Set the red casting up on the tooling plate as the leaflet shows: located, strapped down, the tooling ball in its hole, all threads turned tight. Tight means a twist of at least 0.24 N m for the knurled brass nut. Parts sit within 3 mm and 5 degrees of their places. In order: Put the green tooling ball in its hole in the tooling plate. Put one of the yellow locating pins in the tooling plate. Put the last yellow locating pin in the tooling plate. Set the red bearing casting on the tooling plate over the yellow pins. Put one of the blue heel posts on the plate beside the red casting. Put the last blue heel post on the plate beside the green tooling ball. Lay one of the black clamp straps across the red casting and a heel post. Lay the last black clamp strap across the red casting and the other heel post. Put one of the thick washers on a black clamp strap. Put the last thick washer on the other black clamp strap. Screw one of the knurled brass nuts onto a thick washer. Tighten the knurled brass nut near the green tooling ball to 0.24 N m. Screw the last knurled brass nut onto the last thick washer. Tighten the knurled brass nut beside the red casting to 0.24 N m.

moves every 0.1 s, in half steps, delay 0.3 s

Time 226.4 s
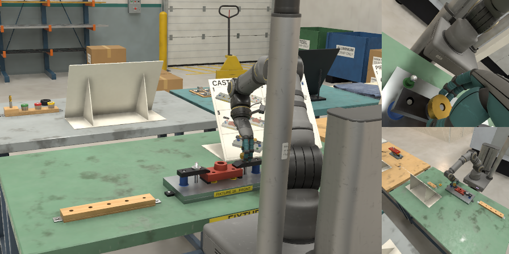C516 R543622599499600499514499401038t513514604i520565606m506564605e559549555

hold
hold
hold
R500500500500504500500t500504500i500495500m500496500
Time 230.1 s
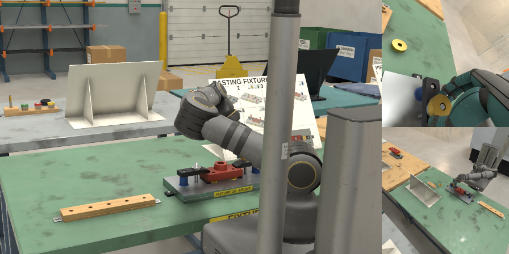C516 R543623599499600501595501470028t513519604i521559605m505560605e504573524

R500498500496652502500t506528490m500486495e574476582
R497498499496612502500t508528490
R497498499496566502500t510528490e537478526
Rt513527491
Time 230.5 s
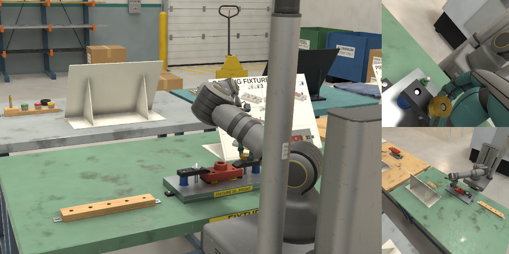C516 R544623599500600501538501407027t509519604i520558605m505560605e514570544

hold
Rt515525492i497487496m499486495
Rt516524492i497488496m499487495
R496498500501498502500t509514498i498493499m499492498
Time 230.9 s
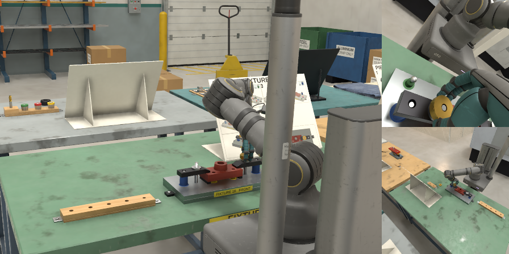C516 R544623599500600500500500400027t506520604i521558605m506560605e521567550

R496498500500496500500t500502500i500499500m500499500
R496496500500492500500t498499500i500501500m500501500
R496496500498490501500i499502500m500501500
R496496500498468501500t500499500i499502500m500502500
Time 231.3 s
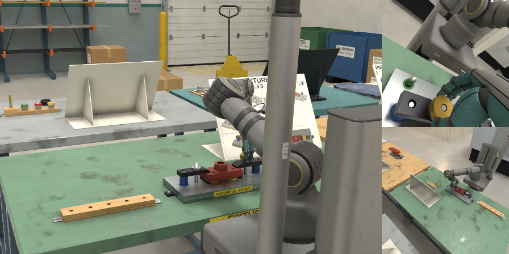C516 R544623599500600500500500400028t507519604i521558606m506561605e521567550

R497496499498426501500t500498500i499502500m500502500
R497496499500384500500t503492500i499507500m500507500
R500494500500356500500t505492500i499508499e463468418
R500492500500346500500t505495500i499505499m500503499
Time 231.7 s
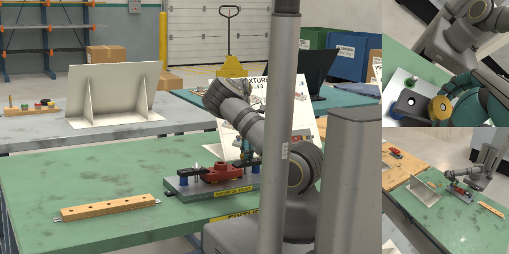C516 R544623599500600500510500401032t505517604i521561606m506563606e521567550

R500490500499342498500t504499500
R500490500499342498500e502432376
R500490500498340496500t502501500e529422373
R500490500499340498500
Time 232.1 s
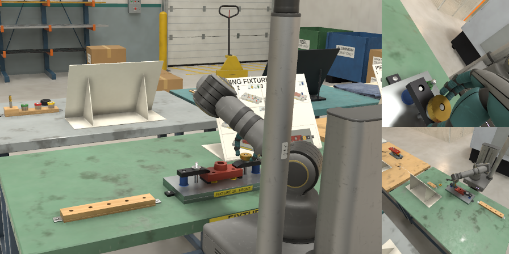C516 R544622599499600501577501436046t510510604i520568605m506568605e515563539

R500490500501340497500
R500490500501342497500
R500492500501342497500
R499496498499350498500
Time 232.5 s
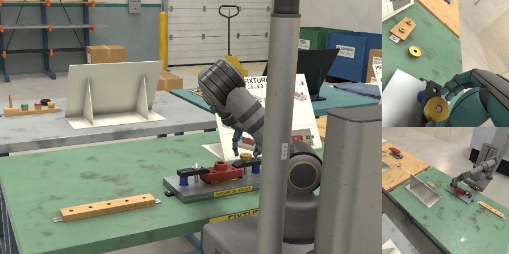C516 R544620599499600500598501519044t512511604i520568605m506568605e518551519

R498502496497368499500e627450477
R499502498497386499500e603468493
R500498500500398500500
R502496504502406499500
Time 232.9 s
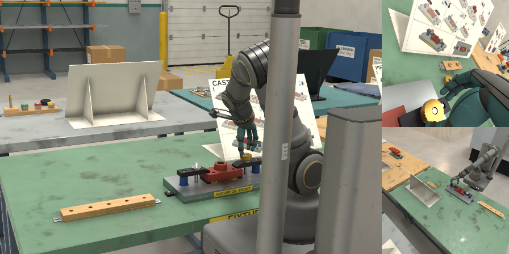C516 R544618599500600500548500587044t512511604i520568605m506568605e538538505

R503496503502408499500
R503498503500410500500
R503496501500400500500
R502492504500386500500
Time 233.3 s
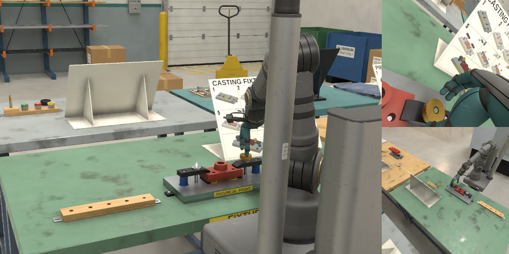C516 R543618599500600500492500600044t512511604i520568605m506568605e555533505

R502490504503392501500
R501490506503424503500
hold
hold
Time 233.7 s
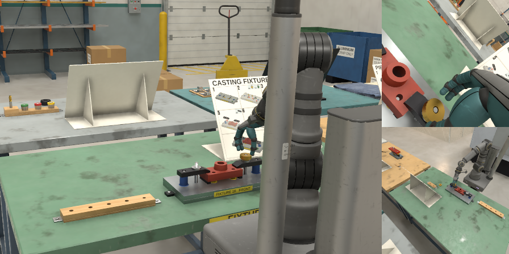C516 R543617598501600498440502580044t512511604i520568605m506568605e563532510

hold
hold
R519506518t500498500i500502500m500502500
R539512540500502500500t500496500i500504500m500504500
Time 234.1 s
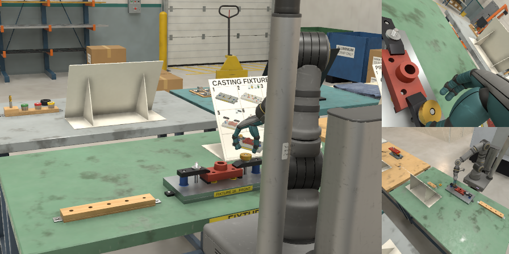C516 R543616599500600500422500563044t512511604i520568605m506568605e564532516

R564520569
R584528590500504500500
R598532604500504500500
R605536610502506499500
R602540607
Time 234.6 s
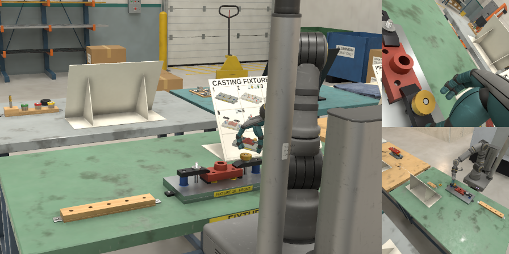C516 R548618604500600500422500563050t512508604i520571605m506571605e564533522

R593544597502504499500
R571548574
R547546550502504499500
R524532525
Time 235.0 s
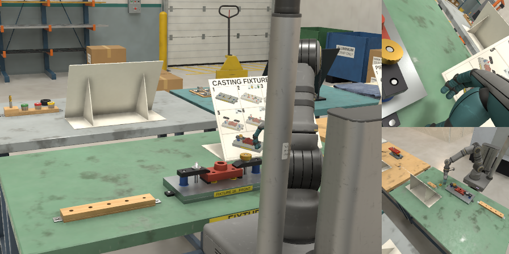C516 R564623621500600500424500565052t512507604i520571605m506572605e567539540

hold
hold
R498500501500500500500
R498500501
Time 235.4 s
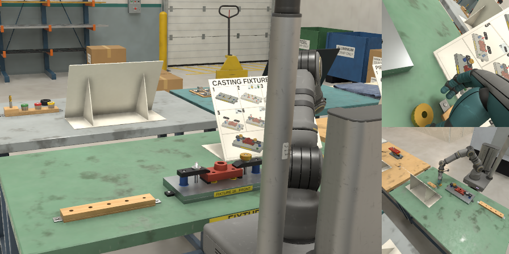C516 R574631631500600500425500566052t512507604i520571605m506572605e571547552

hold
hold
R499516498
R498532494
